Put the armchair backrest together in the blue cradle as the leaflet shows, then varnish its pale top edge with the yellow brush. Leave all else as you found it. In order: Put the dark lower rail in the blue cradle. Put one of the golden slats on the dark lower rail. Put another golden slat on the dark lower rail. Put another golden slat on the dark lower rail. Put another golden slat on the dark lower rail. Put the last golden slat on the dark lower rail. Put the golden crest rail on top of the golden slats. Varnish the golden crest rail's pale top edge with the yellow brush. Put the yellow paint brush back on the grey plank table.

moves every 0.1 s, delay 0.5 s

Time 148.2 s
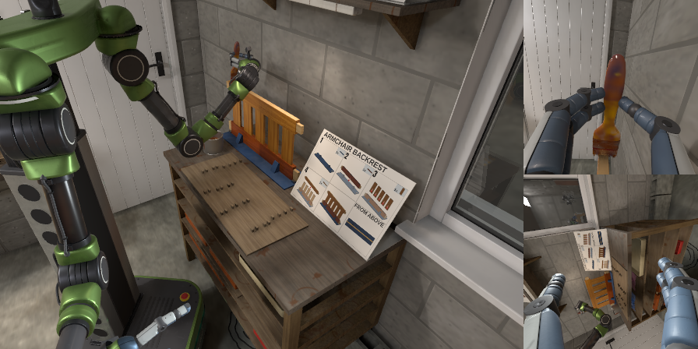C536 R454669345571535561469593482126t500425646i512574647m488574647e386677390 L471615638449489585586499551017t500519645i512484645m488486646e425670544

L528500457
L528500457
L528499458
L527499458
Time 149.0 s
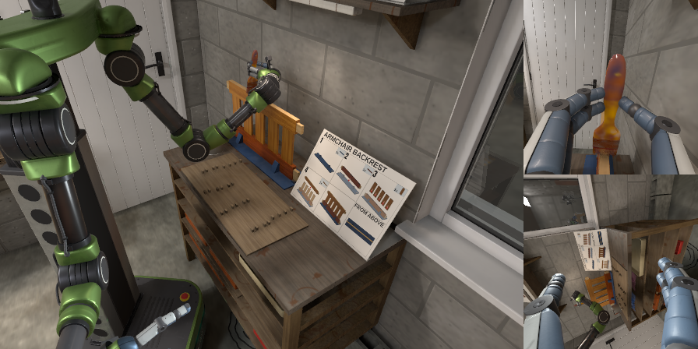C536 R454669345571535561469593482126t500425646i512574647m488574647e386677390 L492615608449489585586499551017t500519645i512484645m488486646e435667533

L528499458
L527499458
L527500457
L527500457
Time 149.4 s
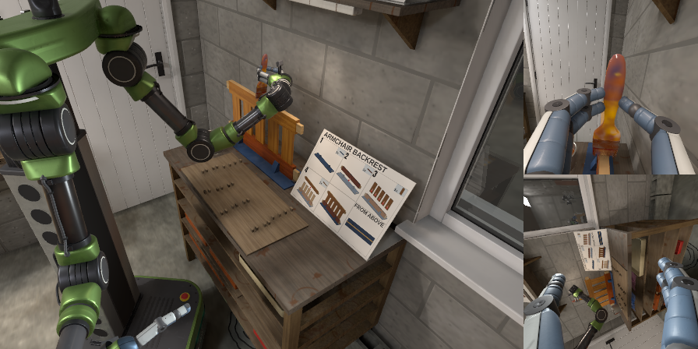C536 R454669345571535561469593482126t500425646i512574647m488574647e386677390 L502615593449489585586499551017t500519645i512484645m488486646e441664528

L528500457
L528499458499500499500
L527499458
L527499458
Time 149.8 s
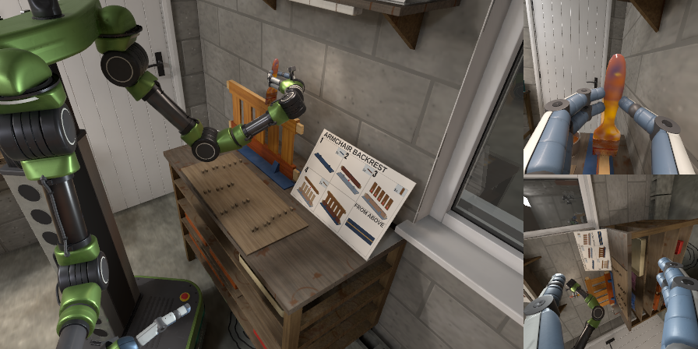C536 R454669345571535561469593482126t500425646i512574647m488574647e386677390 L513615578449489585586499551017t500519645i512484645m488486646e448659522

L526500459
L525500462
L522500467
L518500472
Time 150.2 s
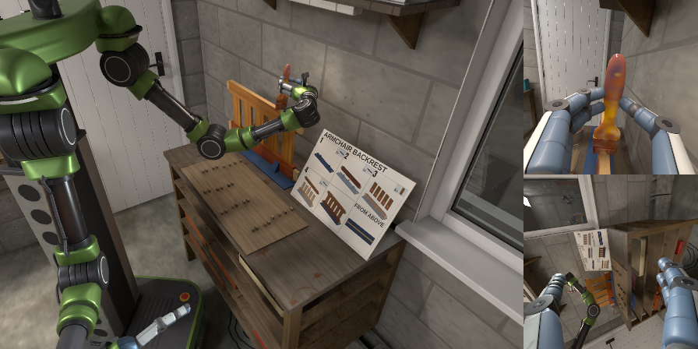C536 R454669345571535561469593482126t500425646i512574647m488574647e386677390 L523615563449489585586499552017t500519645i512484645m488486646e456652515

L515499477t500476489i500518493
L512499481
L507499489
hold
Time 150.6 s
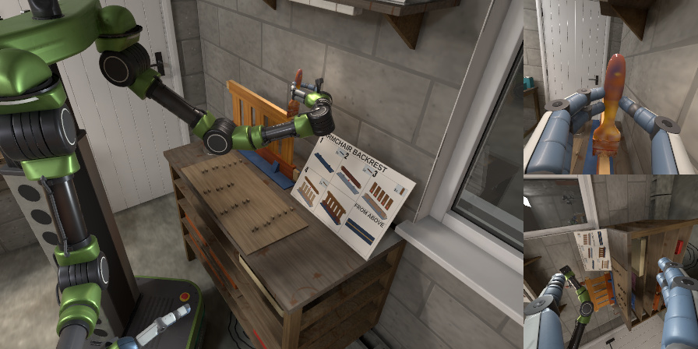C536 R454669345571535561469593482126t500425646i512574647m488574647e386677390 L533615548448490585586498552017t500519645i512484645m488486646e464642508

L499499500
hold
hold
L498487501
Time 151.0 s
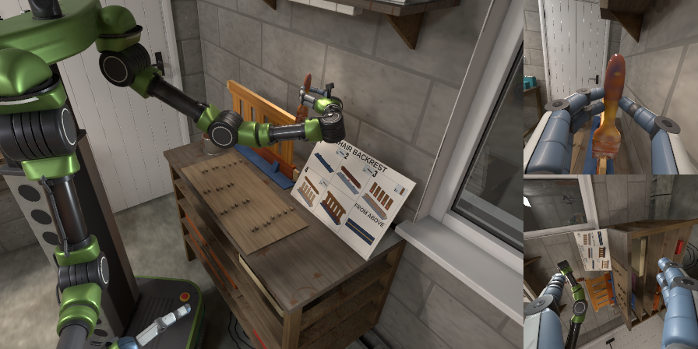C536 R454669345571535561469593482126t500425646i512574647m488574647e386677390 L539615539449490585586498552017t500519645i512484646m488486646e469632503

L494476501
L477472499498500499500
L457477497495500498500
L445487492491502499500
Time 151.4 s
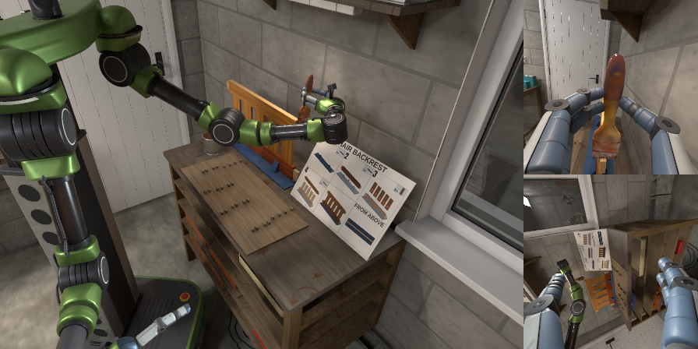C536 R454669345571535561469593482126t500425646i512574647m488574647e386677390 L540615537449490585586498552017t500519645i512484646m488486646e470630502

L446496486488505500500
L463508478485508503500
L482518472483511505500
L497525468482512506500
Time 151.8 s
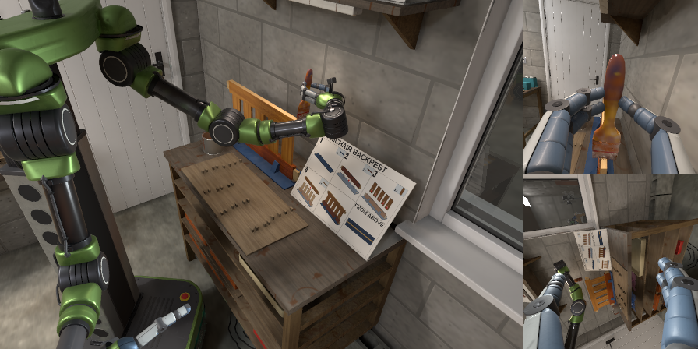C536 R454669345571535561469593482126t500425646i512574647m488574647e386677390 L538609537449491585586498551017t500519645i512484646m488486646e469632502

L503527467482513506500
L505528467482513506500
L504530467481514506500
L505531465481514506500
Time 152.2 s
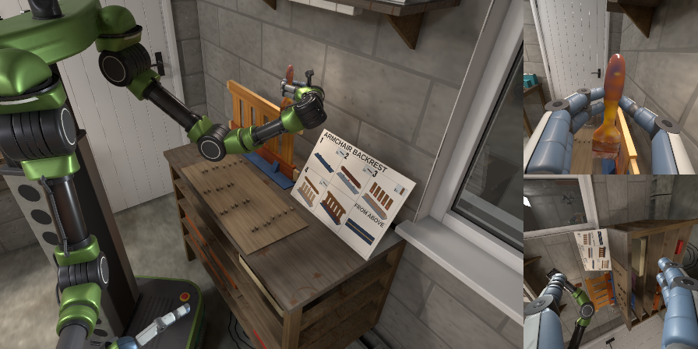C536 R454669345571535561469593482126t500425646i512574647m488574647e386677390 L521607532454503588588504546017t500519645i512484646m488486646e459645499

L506532464481514507500
L507533463481514507500
L507534463481514506500
L508535462481514506500
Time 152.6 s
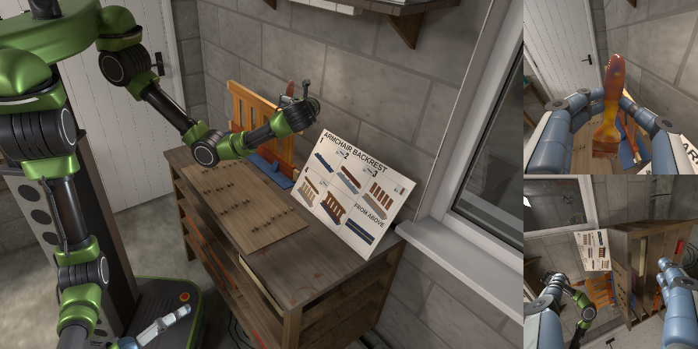C536 R455669345571535561469593482126t500425646i512574647m488574647e386677390 L522617521467519592594519530017t500519645i512484646m488486646e456647494

L508536461481514506500
L508537459481514506500
L508538458481514506500
L509539457481514507500
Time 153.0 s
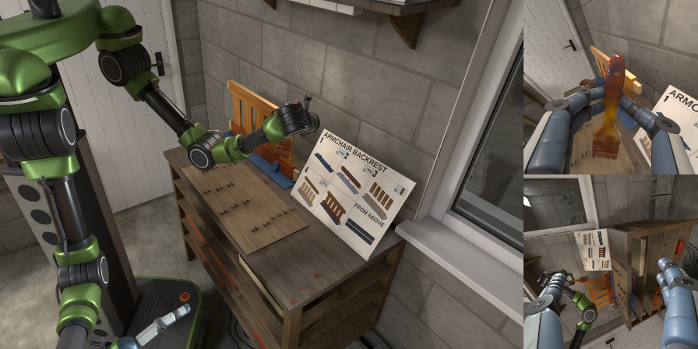C536 R454669345571535561469593482126t500425646i512574647m488574647e386677390 L525629508480538590595531508017t500519645i512484646m488486646e453647490

L509539456481514507500
L509540454481514506500
L509540453481514506500
L508541451481513506500
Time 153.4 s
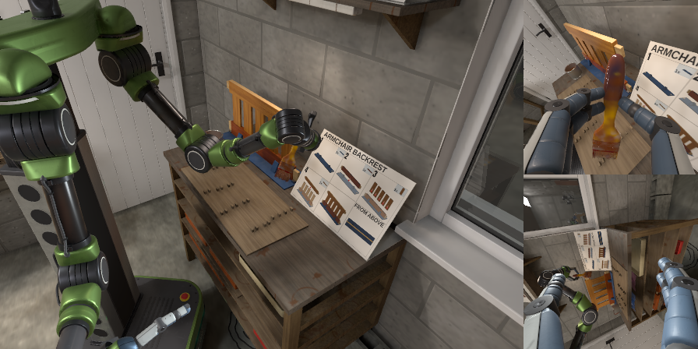C536 R454669345571535561469593482126t500425646i512574647m488574647e386677390 L529642493492556582591537484017t500519645i512484646m488486646e452647487

L508541451481513506500
L508541451481514506500
L509542454481514506500
L509545464481513506500
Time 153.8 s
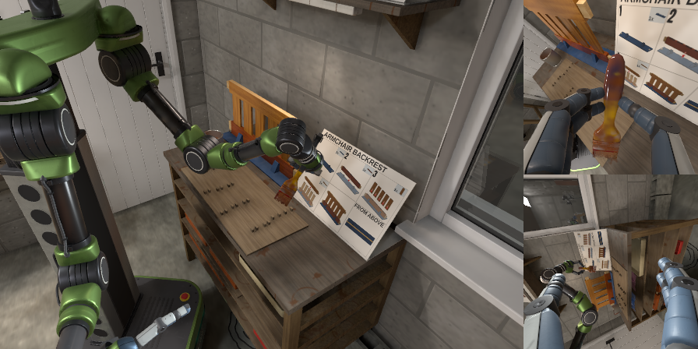C536 R454669345571535561469593482126t500425646i512574647m488574647e386677390 L532656477499573569584538461017t500519645i512484646m488486646e451647486

L509549476481513506500
L509552487481512505500
L509554494481512505500
L508553496482511505500
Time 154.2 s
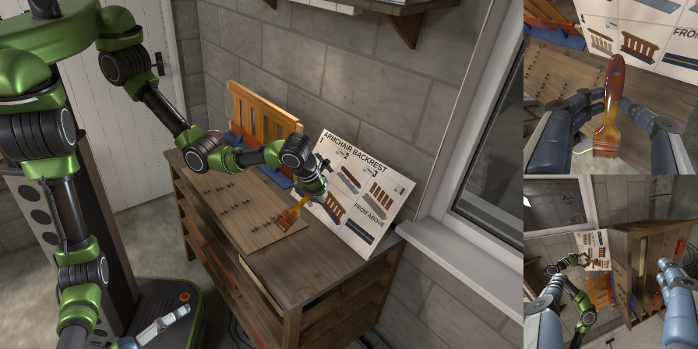C536 R454669345571535561469593482126t500425646i512574647m488574647e386677390 L536671459503586551573534440017t500519645i512484646m488486646e452646484

L508550496483511505500
L506541496486509504500
L505530497489507503500
L503517500
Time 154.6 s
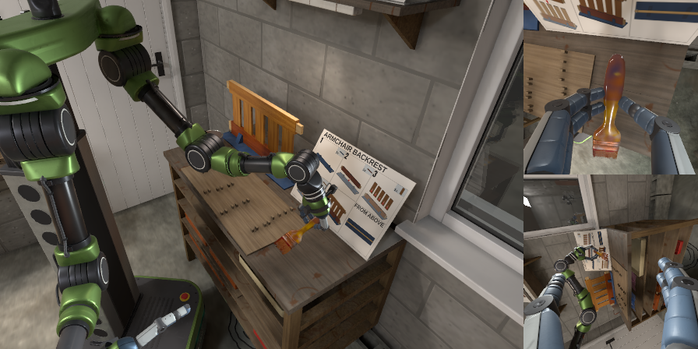C536 R454669345571535561469593482126t500425646i512574647m488574647e386677390 L539688448502595531560524423017t500519645i512484646m488486646e453646486

hold
hold
hold
L499504502497500500500
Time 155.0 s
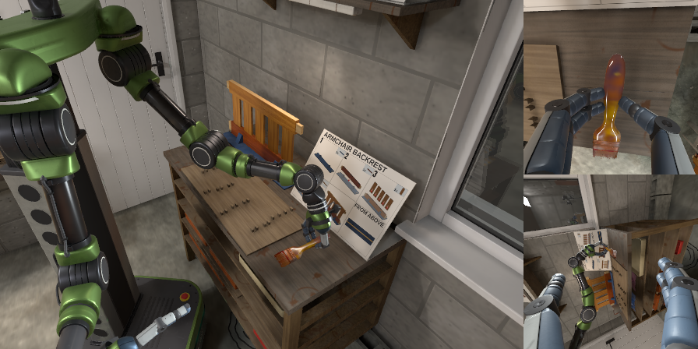C536 R454669345571535561469593482126t500425646i512574647m488574647e386677390 L542706445499599512548511413017t500519645i512484646m488486646e456645491

L498510503494499501500
L498516503493499501500
L498517503493499501500
L498515502495500501500
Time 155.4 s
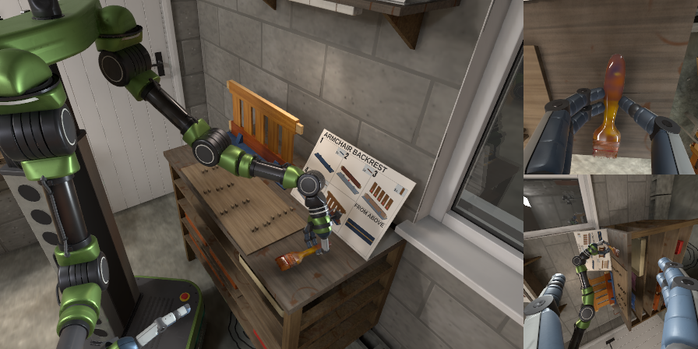C536 R454669345571535561469593482126t500425646i512574647m488574647e386677390 L543711444498600507545507411017t500519645i512484646m488486646e457644492

L498512502
hold
hold
L499500501
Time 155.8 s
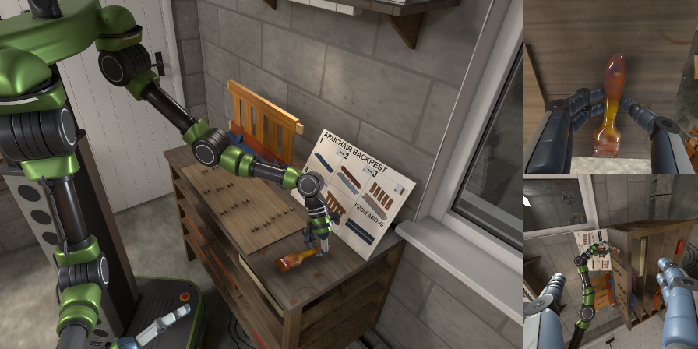C536 R454669345571535561469593482126t500425646i512574647m488574647e386677390 L543714445497600502545503411017t500519645i512484646m488486646e457645493

hold
L499499501
Lt500481492i500514495m500514494
Lt500494498i500505499m500505499
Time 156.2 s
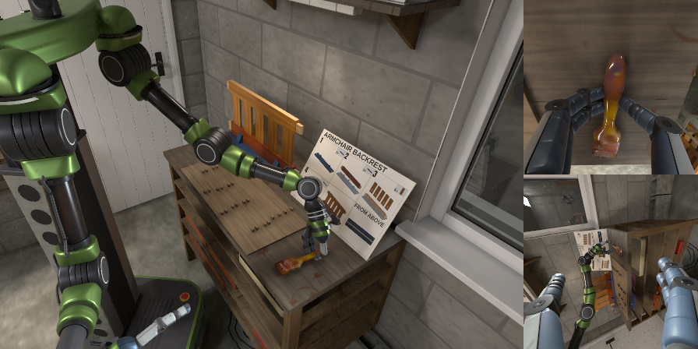C536 R454669345571535561469593482126t500425646i512574647m488574647e386677390 L542719445496600498545500411017t500519645i512484646m488486646e458644494

Lt500501500i500499500m500499500
Lt500502500i500498500m500498500
Lt500503500i500497500m500497500
Lt500503500i500496500m500496500
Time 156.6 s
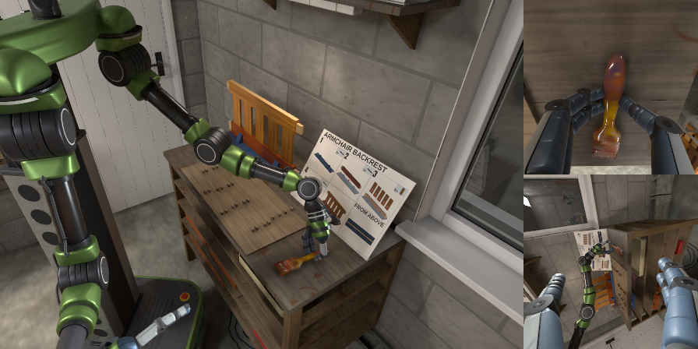C536 R454669345571535561469593482126t500425646i512574647m488574647e386677390 L542719445496600497545499411017t500519645i512484646m488486646e458644494

Lt500506500i500492500m500492500
Lt500504500i500491500
Li500491501m500494500
Li500493501
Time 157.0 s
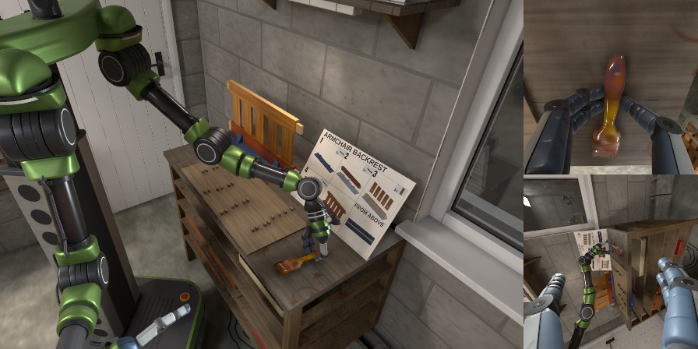C536 R454669345571535561469593482126t500425646i512574647m488574647e386677390 L542719445496600498545499411021t500521645i512483646m488484646e458644494

L499497501t500503500i500492501m500495500
L499489501i500492501
L499478501i500495501
L499463501i500502500
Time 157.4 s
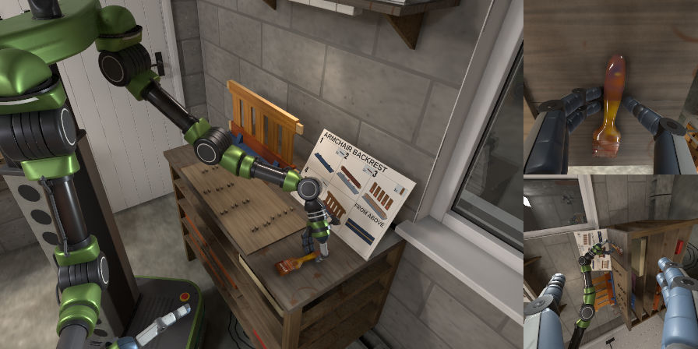C536 R454669345571535561469593482126t500425646i512574647m488574647e386677390 L542719445496600497545499411032t500526645i512477646m488477646e458644494

L498453502i500504500
L499447501
L499449501
L499459501
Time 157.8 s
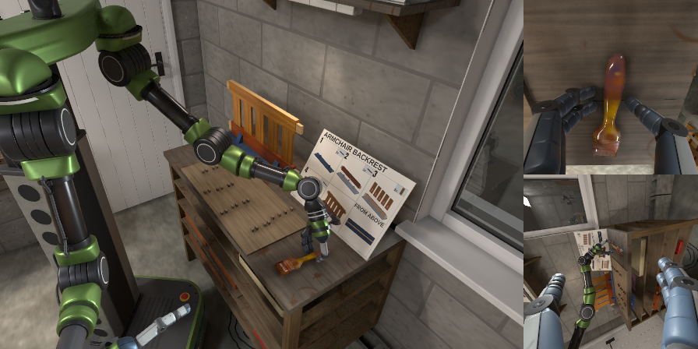C536 R454669345571535561469593482126t500425646i512574647m488574647e386677390 L542718445496600498545499411042t500529645i512468647m488472646e458644494

L499470501i500501500
L499483501
hold
hold
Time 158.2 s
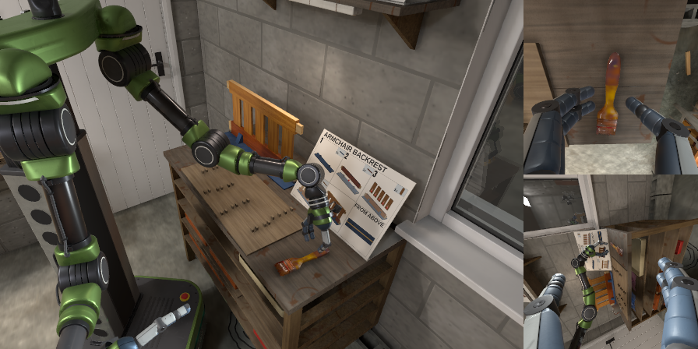C536 R454669345571535561469593482126t500425646i512574647m488574647e386677390 L542704445497600497545499411042t500530645i512470647m488471646e456647495

hold
hold
hold
hold
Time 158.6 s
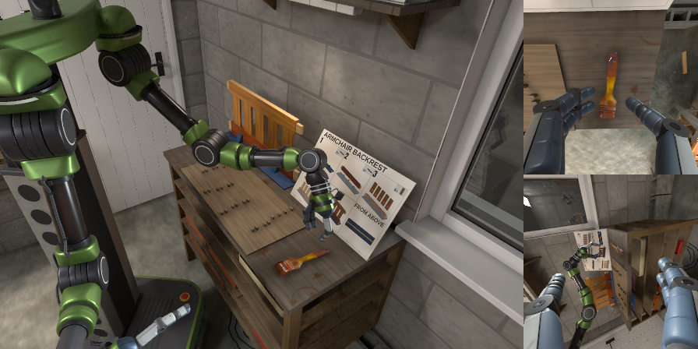C536 R454669345571535561469593482126t500425646i512574647m488574647e386677390 L542692445497600497546499411042t500530645i512471647m488471646e456646495

hold
hold
hold
hold
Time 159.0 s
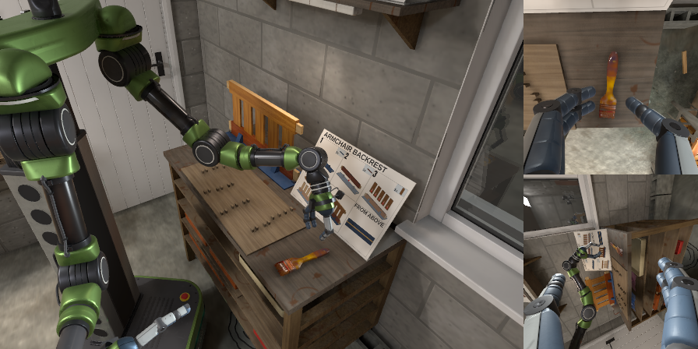C536 R454669345571535561469593482126t500425646i512574647m488574647e386677390 L542692445496600497545499411042t500530645i512471647m488471646e457646495

hold
hold
hold
hold
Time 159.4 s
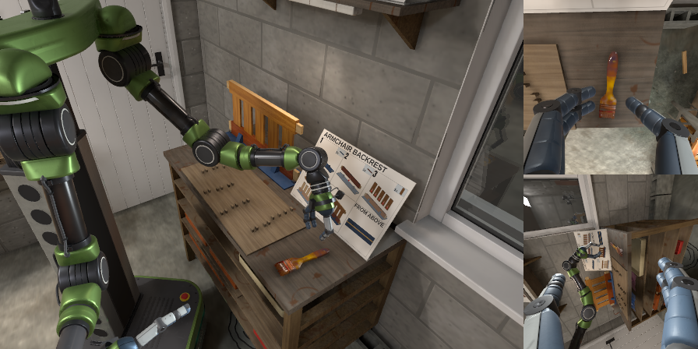C536 R454669345571535561469593482126t500425646i512574647m488574647e386677390 L542692445496600497545499411042t500530645i512471647m488471646e457646495

hold
hold
hold
hold
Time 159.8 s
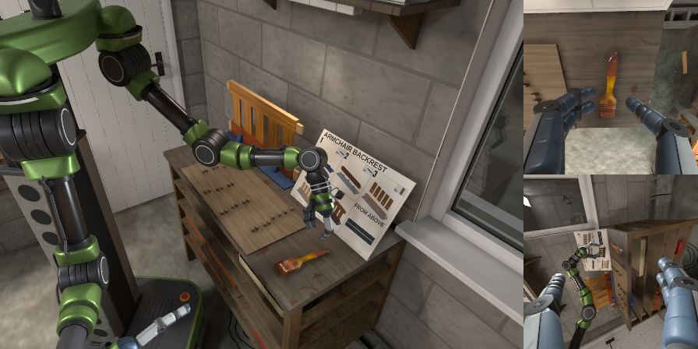C536 R454669345571535561469593482126t500425646i512574647m488574647e386677390 L542692445496600497545499411042t500530645i512471647m488471646e457646495

hold
hold
hold
hold
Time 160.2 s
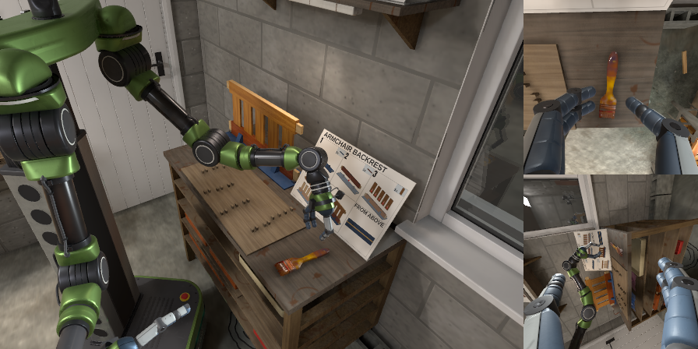C536 R454669345571535561469593482126t500425646i512574647m488574647e386677390 L542692445496600497545499411042t500530645i512471647m488471646e457646495

done
